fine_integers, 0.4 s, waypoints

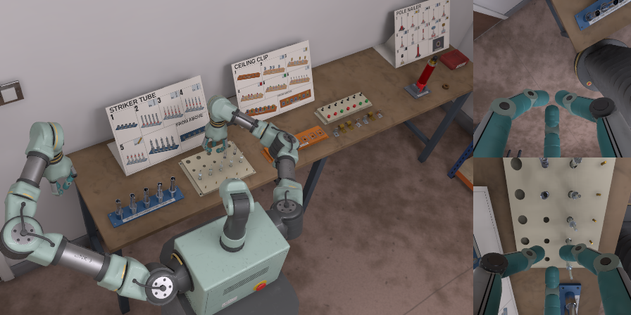R 573 -289 135, 0 0 -100, -87 50 0, 21, tips 0 -19 146, 17 9 147, -16 9 146. L 471 331 389, 0 0 -100, 0 -100 0, 9, tips 0 13 147, 11 -6 146, -11 -6 147. Base. Camera -476 455 1687, 48 -40 -78, -52 -85 11
57259,-28905,13469,-15722,27190,76,2119,0,-1882,14641,1655,889,14674,-1566,922,14612,47142,33125,38855,31415,9,-20,949,0,1282,14684,1108,-647,14642,-1086,-636,14651,0,0,0

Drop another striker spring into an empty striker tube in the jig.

58226,-35945,8969,-15708,27195,3,2169,0,-1903,14612,1702,898,14652,-1619,962,14590,47146,33167,38843,31422,10,-9,994,0,1379,14556,1132,-672,14657,-1111,-661,14666,7,-56,-2
